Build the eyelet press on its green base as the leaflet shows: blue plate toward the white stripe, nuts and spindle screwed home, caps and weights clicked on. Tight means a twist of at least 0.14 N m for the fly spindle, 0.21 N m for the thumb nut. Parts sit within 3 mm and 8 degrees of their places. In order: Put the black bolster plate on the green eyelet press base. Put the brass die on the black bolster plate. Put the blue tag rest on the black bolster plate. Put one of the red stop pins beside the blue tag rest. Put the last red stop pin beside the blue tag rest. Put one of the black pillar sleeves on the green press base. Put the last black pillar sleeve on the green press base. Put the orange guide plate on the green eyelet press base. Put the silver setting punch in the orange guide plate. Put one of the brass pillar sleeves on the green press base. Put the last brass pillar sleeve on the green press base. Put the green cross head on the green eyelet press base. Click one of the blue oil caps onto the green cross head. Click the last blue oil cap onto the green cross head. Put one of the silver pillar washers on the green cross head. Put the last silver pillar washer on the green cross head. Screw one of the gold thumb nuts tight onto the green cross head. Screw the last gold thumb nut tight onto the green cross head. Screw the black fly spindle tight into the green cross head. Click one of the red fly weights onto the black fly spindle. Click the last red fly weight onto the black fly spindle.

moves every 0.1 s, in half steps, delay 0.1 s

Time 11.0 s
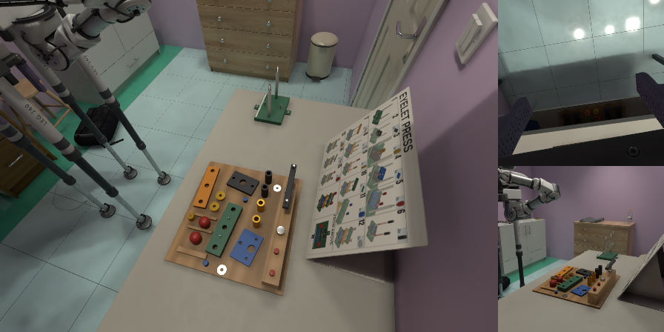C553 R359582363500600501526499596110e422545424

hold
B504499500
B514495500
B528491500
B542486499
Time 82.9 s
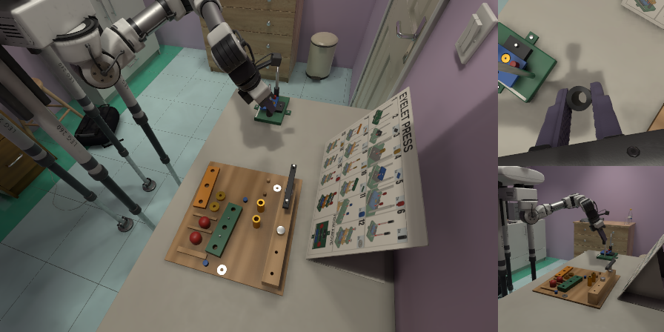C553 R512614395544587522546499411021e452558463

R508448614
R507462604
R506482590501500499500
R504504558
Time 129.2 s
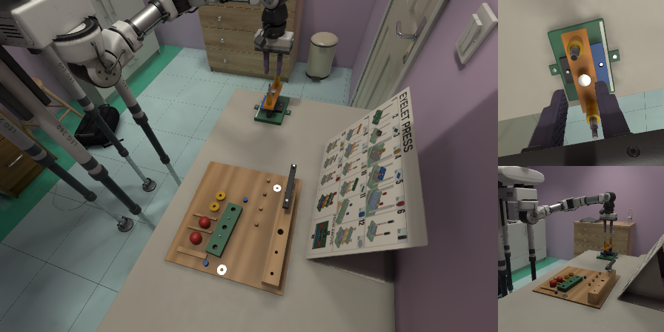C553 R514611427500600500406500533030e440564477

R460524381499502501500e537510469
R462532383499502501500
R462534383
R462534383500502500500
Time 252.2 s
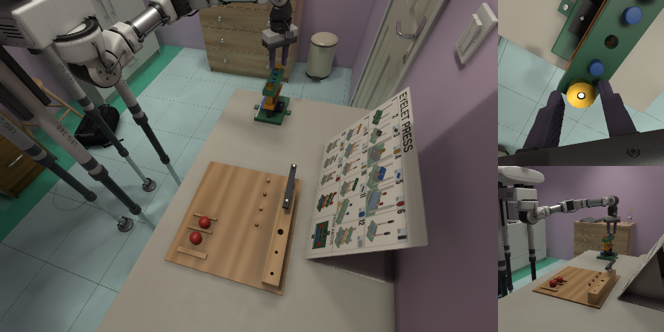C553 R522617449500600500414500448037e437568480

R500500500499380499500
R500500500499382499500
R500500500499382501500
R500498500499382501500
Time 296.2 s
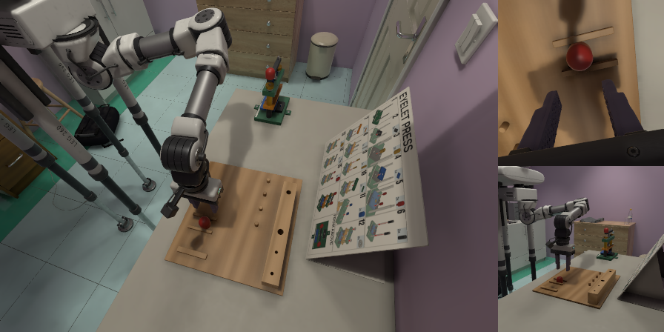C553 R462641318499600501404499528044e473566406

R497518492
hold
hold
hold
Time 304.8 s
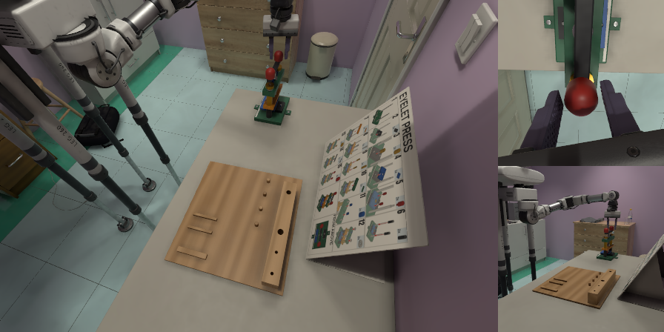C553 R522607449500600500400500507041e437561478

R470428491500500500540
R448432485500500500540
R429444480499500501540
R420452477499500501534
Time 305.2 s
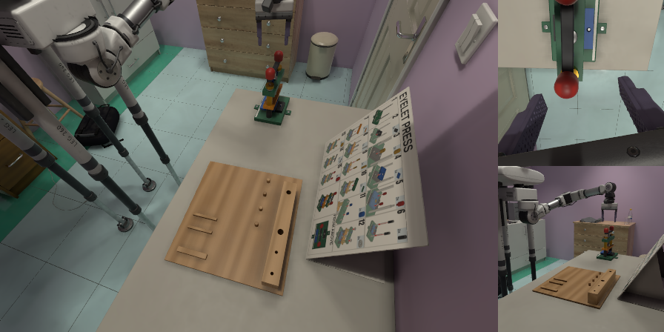C553 R515593447500600500400500507081e433555479

R421456476
R436466481
R453476486
R476488494
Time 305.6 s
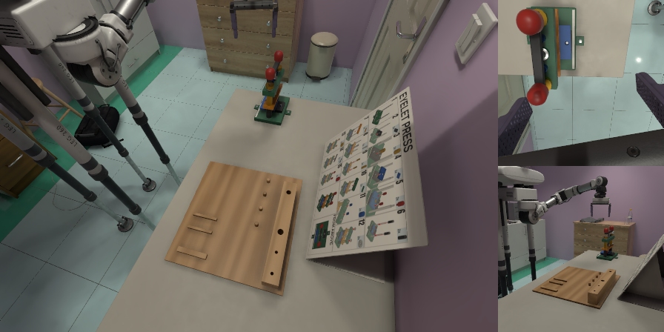C553 R500585443500600500400500508110e423550483

R491496497
hold
hold
hold
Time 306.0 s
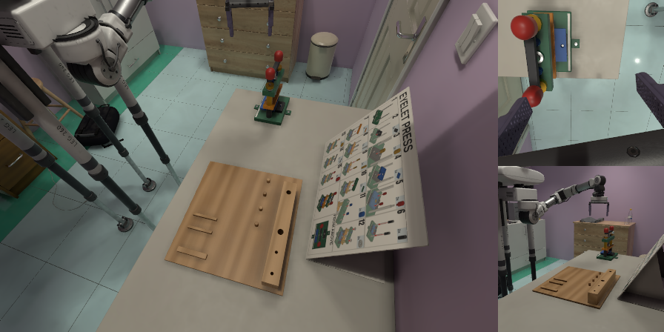C553 R498584442500600499400500508110e421549484

hold
hold
hold
hold
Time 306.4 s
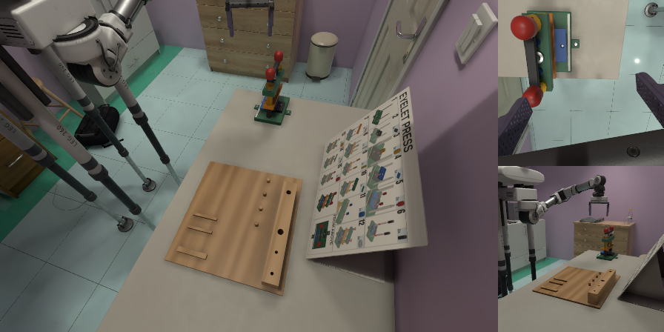C553 R498584442499600499400500508110e421549484

hold
hold
hold
hold
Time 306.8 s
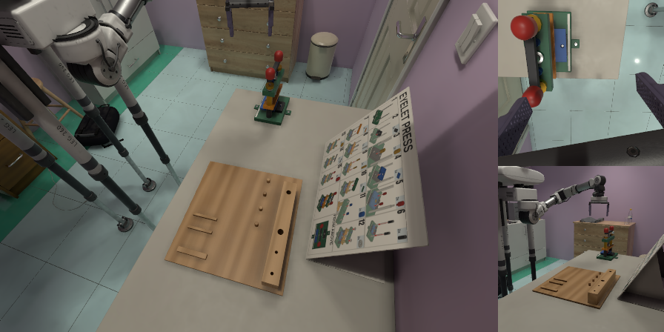C553 R498584442499600499400500508110e421549484

done
